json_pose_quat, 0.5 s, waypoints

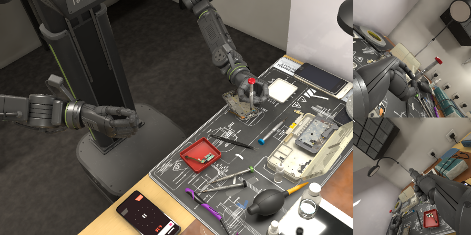R 472 -169 231, 25 97 -4, 96 -26 -10, 0, tips 54 81 67, 19 49 74, 4 50 78, -10 46 74, -25 43 64. L 576 92 93, 50 -87 0, -87 -50 0, 0, tips 15 -28 90, 16 -45 92, 6 -37 53, -9 -35 47, -18 -35 43. Base. Camera 937 -415 763, -53 39 -75, 69 72 -11
{"right": {"position": [0.472, -0.169, 0.231], "rotation": [0.448, -0.592, -0.412, -0.528], "gripper": 0.000, "thumb": [0.054, 0.081, 0.067], "index": [0.019, 0.049, 0.074], "middle": [0.004, 0.050, 0.078], "ring": [-0.010, 0.046, 0.074], "little": [-0.025, 0.043, 0.064]}, "left": {"position": [0.576, 0.092, 0.093], "rotation": [0.351, 0.612, -0.355, 0.613], "gripper": 0.000, "thumb": [0.015, -0.028, 0.090], "index": [0.016, -0.045, 0.092], "middle": [0.006, -0.037, 0.053], "ring": [-0.009, -0.035, 0.047], "little": [-0.018, -0.035, 0.043]}, "base": [0.000, 0.000, 0.000]}

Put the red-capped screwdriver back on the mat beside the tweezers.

{"right": {"position": [0.466, -0.184, 0.230], "rotation": [0.449, -0.591, -0.413, -0.527], "ring": [-0.010, 0.046, 0.073]}, "left": {"rotation": [0.352, 0.613, -0.354, 0.613], "gripper": 0.001, "thumb": [0.016, -0.034, 0.088], "index": [0.017, -0.039, 0.089], "little": [-0.018, -0.035, 0.042]}}
